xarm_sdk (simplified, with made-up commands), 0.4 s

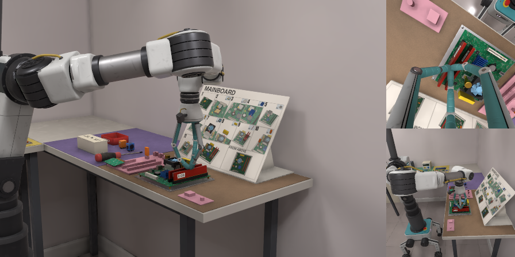R 507 -262 59, 1 0 -100, 6 100 0, 0, tips 0 -4 199, 5 3 198, -5 3 198. Base. Camera -540 -1381 510, 67 71 -21, 73 -69 0
arm.set_servo_cartesian([506.7, -261.8, 58.9, -179.9, 0.4, 176.6])
arm.set_gripper_position(0)
arm.move_thumb(0.0, -3.8, 199.3)
arm.move_index(5.5, 3.3, 198.3)
arm.move_middle(-5.5, 3.4, 198.4)
base.move(0.0, 0.0, 0.0)

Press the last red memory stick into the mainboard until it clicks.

arm.set_servo_cartesian([505.9, -264.0, 46.6, -179.7, 0.1, 176.6])
arm.set_gripper_position(366)
arm.move_thumb(0.0, 36.4, 177.1)
arm.move_index(-41.9, -23.9, 166.5)
arm.move_middle(41.9, -23.7, 166.2)
base.move(0.1, 0.0, 0.0)
